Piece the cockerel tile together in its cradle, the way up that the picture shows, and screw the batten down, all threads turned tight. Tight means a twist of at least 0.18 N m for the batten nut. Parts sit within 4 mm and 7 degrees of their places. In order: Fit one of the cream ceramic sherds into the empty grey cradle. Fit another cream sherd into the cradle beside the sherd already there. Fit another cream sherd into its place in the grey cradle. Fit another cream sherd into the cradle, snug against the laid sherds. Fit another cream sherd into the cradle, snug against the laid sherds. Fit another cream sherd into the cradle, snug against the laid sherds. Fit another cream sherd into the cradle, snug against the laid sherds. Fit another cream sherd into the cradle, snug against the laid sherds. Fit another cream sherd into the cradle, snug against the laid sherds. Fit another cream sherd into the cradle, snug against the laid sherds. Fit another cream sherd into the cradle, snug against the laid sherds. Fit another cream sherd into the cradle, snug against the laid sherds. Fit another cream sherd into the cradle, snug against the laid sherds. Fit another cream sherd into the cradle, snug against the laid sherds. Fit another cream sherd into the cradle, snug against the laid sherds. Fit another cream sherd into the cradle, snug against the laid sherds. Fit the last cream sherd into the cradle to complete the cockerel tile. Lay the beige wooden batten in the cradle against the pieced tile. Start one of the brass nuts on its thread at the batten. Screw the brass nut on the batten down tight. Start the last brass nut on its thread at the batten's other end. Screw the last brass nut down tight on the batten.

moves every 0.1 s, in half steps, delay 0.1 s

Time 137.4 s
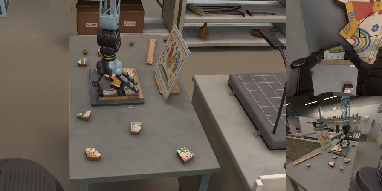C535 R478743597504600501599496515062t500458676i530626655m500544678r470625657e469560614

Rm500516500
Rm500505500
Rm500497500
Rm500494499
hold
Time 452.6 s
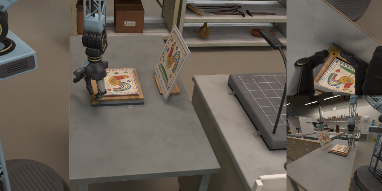C535 R462739583499600500440499580035t500470675i530623658m500528678r470622660e453554581

Rt500505500i500504496m500494500r500505495
hold
Ri500504496
Ri500504496r500505495
Rt500503501
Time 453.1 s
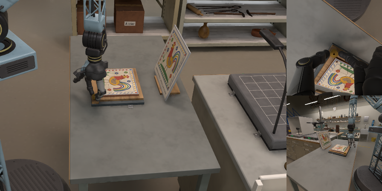C535 R462739583499600500441500581025t500475676i530625657m500523678r470622659e453554581

Rt500504501
Rt500504501m500498500r500505495
Rt500505501m500498501
Rt500504500m500497501r500505495
Rt500504498m500496500r500505495
Rt500504496m500496499r500505495
Rt500503494m500496497
R499500503500506500500t500503494m500497497
R501500502500546500500
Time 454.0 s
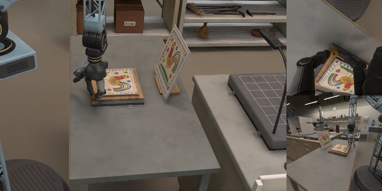C535 R462739583499600500442500582023t500475674i530625657m500522678r470624657e453554581

R500498500500590500500
R499500498500608500500
R499500498500612500500t500501505m500501502
R500500500500612500500t500507504
R502500499500610500500t500508504m500499502
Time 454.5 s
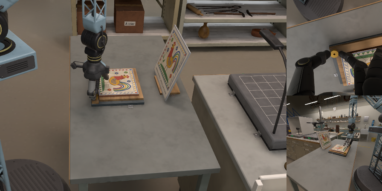C535 R462739583500600500535500594024t500477675i530625657m500524679r470624657e453554581

R500500500500610500500t500507504m500497501
R501502502500610500500t500503503m500494499
R501502502500608500500t500499501m500491497
R501500502500608500500
R500500500500610500500
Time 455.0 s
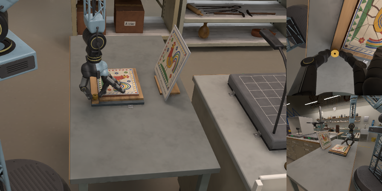C535 R462739583500600500599500516024t500477679i530625657m500524680r470624657e453554580

R499500498500610500500t500497496m500498498
R499500498500610500500t500492496m500499497
R498500501500610500500t500492496
R498500501500610500500t500496496m500498497
R500500500500610500500t500503499m500497499
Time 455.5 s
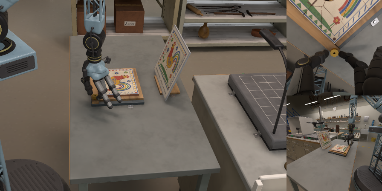C535 R462739583500600500561500421031t500470675i530625657m500524677r470624657e453554580

R500500500500610500500t500505501m500496501
R501500502500610500500m500495502
R501500502500608500500t500503501m500494501
R500500500500600500500m500495501
R498500501500562500500t500502500m500496500
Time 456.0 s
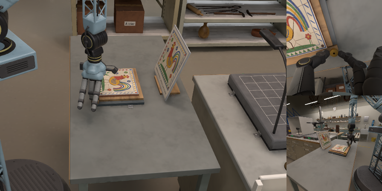C535 R462739583500600500464500407024t500474676i530625657m500521679r470624657e454554578

R498500501500522500500t500504500m500497499
Rt500505500m500499497
R502500499t500506500m500503498
Rt500504500i500502498r500503497
R501498497500496500500t500501500i500501499m500500501r500501499
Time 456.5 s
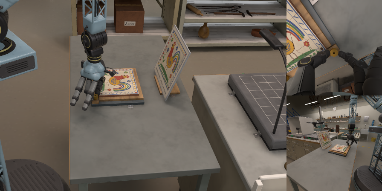C535 R462739583500600500455500411025t500476677i530625657m500524678r470624657e454554578

R501498497500488500500t500498499i500501500m500498501r500501500
R501496497500454500500m500499501
R500494500500420500500t500498499r500501499
R498496501500404500500t500498500i500498502m500501501r500499501
R498500501500400500500t500496500m500504500r500500501
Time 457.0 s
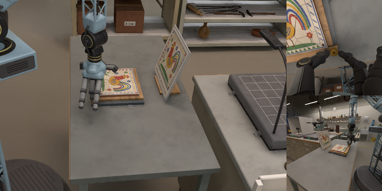C535 R462738583500600500505500400027t500473676i530625657m500524679r470625657e452553580

R500500500500400500500t500494500i500500501m500506499
R500500500500400500500t500496500i500501499m500504499r500501499
R498500501500402500500t500499500
R500502500500402500500i500501499r500501499
R500510500500402500500i500504496r500502498
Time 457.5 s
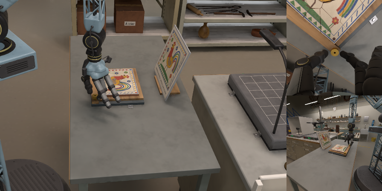C535 R462738583500600500585500447036t500469676i530622660m500528679r470623658e452553580

R500516500500408500500
R500512500500444500500
hold
R499500498
hold
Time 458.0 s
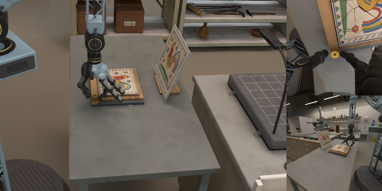C535 R462740583500600500599500489036t500469676i530622659m500528679r470623659e454555581

Rt500502500i500503498m500497500r500502498
R500500500500500500500t500506500m500494500
hold
Rt500506500m500494500
Rt500506500m500499499
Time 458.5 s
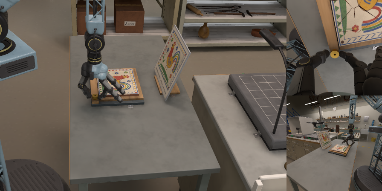C535 R462740583500600500599500488026t500475676i530624657m500524679r470622659e455555581

Rt500506500
Rt500505498i500499501m500490497r500502498
Rt500513494i500494505m500473490r500499501
Rt500522489i500493506m500460481r500496504
Rt500526488i500492506m500457478r500493506
Ri500492506r500491507
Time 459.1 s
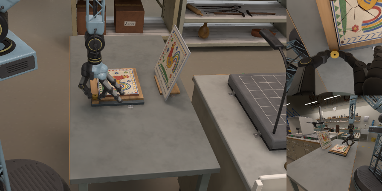C535 R462740583500600500599500488020t500478675i530618662m500522678r470618663e455556581

Ri500492506r500492506
Ri500492505r500494504
Ri500492505
Ri500492505r500496502
R498498501500506500500i500492505r500495503
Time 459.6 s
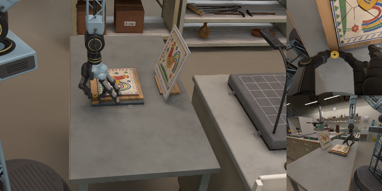C535 R462740583500600500599500488020t500478675i530606671m500522678r470608670e455556581

R498498501500536500500i500492504r500494504
R500498500500570500500i500493503r500494503
R500498500501586502500i500494503r500496502
R500498500501582502500
R499498498500550500500m500459479r500497501
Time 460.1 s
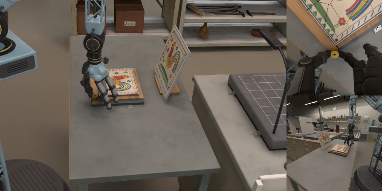C535 R462740583499600500576500435020t500478675i530596676m500522678r470601674e455556580

hold
R499498498500502500500r500497501
Rr500496501
hold
hold
R500498500500528500500
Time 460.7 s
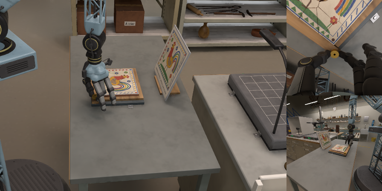C535 R462740583500600500571500429020t500478675i530595676m500522678r470594676e455556580

R500498500500552500500
R499498498500538500500
hold
hold
R499498498500528500500
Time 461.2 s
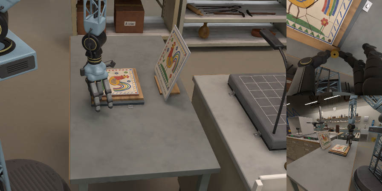C535 R462740583500600500550500414020t500478675i530595676m500521678r470594676e455556580

R499498498500552500500
R499498498501540502500
hold
hold
R499498498500496500500t500520492m500468486
